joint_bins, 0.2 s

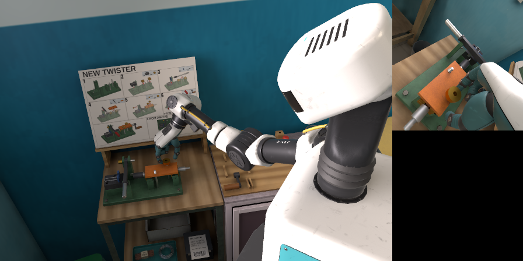R joints 50 20 50 47 -87 -67, 603 -326 112, 0 0 -100, 55 84 0, 23, tips 15 22 124, 15 76 126, 6 43 73, -10 39 64, -22 39 59. Torso joints 461. Base. Camera -39 363 911, 48 -65 -59, -83 -55 -7

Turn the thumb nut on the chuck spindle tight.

131 131 121 130 129 125 55 128 128 128 128 128 128 128 128 128 128 129 128 128 128 128 128 128 128 128
